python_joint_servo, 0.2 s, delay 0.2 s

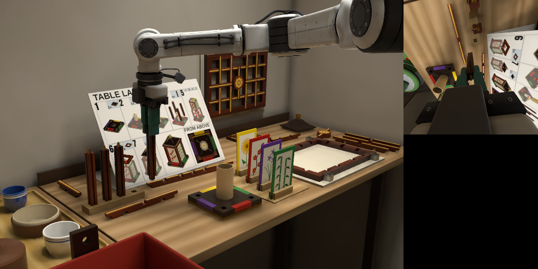R joints 73 82 -93 86 82 -86 -36, 820 -361 195, 1 0 -100, 76 -65 1, 17. Torso joints 517. Base. Camera 529 757 511, 13 -95 -28, -99 -14 0
arm.servo_j([1.270, 1.432, -1.626, 1.504, 1.429, -1.498, -0.620])
arm.gripper.move(0.017)
torso.move(0.517)
base.move(0.000, 0.000, 0.000)

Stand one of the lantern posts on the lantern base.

arm.servo_j([1.548, 1.423, -1.656, 1.781, 1.405, -1.519, -0.608])
arm.gripper.move(0.001)
torso.move(0.519)
